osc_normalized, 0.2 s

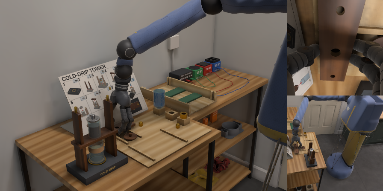R 861 30 814, 1 21 -98, -100 7 0, 52, tips 0 -37 176, 15 38 178, -15 37 178. Camera -163 981 1560, 62 -68 -39, -75 -66 -2

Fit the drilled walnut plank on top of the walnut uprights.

[-0.001, 0.009, 0.086, 0.000, 0.000, 0.000, 0.51, 0.000, 0.000, 0.000, 0.000, -0.010, -0.002, 0.000, -0.009, -0.002]
